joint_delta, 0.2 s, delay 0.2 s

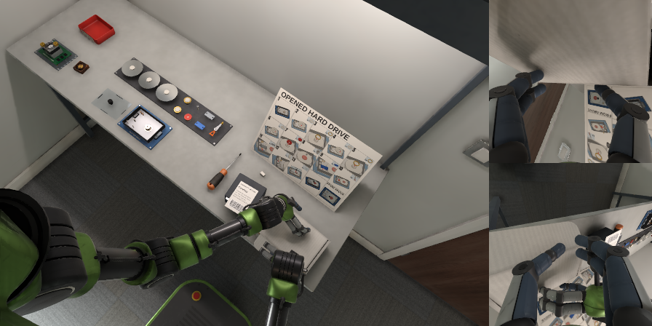R joints -24 -9 106 -12 -89 -68, 423 -31 964, 16 53 -83, -14 85 51, 14, tips 0 -16 146, 12 15 146, -12 15 147. L joints -24 9 74 -20 -44 -81, 592 -50 931, 31 -62 -72, 69 67 -28, 76, tips 0 46 146, 12 -48 147, -12 -45 146. Torso joints 813. Base. Camera 205 -35 2034, 35 23 -91, 62 -78 5

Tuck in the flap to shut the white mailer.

R483467513481551536500t500500500i500500500m500500500 L498499495483503510484i500520498m500500500 B500500500
